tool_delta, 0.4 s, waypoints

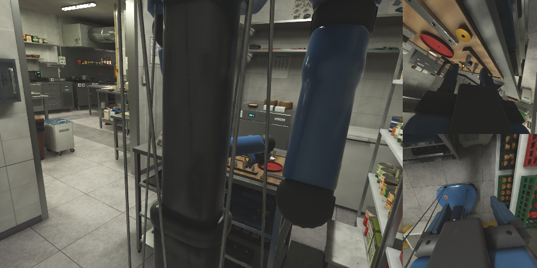R 375 369 673, 8 99 13, 90 -1 -44, 94. L 294 433 1079, 3 70 71, -94 27 -22, 52. Base. Camera 1383, 1 26 96, 100 -5 0

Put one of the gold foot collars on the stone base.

R500500500 L523467506517491548500
